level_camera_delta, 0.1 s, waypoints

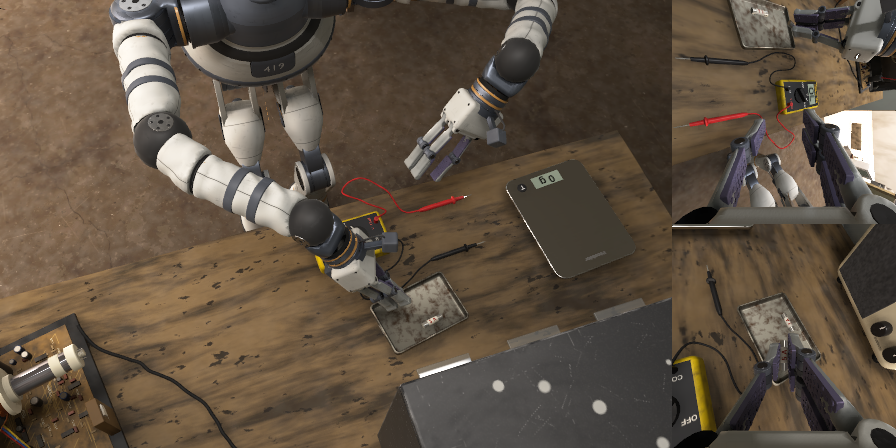R 110 1014 377, 60 78 -20, -3 -23 -97, 9. L 173 952 591, -53 74 -41, -77 -62 -13, 47. Camera 1085, 1 89 45, 100 -1 0

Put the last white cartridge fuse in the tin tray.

R515511496498501499491 L500500500500500500500
